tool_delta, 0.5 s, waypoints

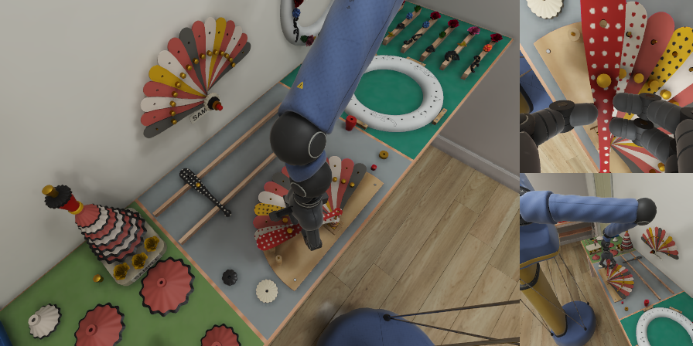R 57 725 262, 0 100 1, -31 -1 95, 13, tips 0 -21 159, 15 16 160, -15 14 160. Base. Camera 1590, -6 86 51, 100 8 0

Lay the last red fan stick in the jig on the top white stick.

R500500515500500500487t500502499i500497499m500499499
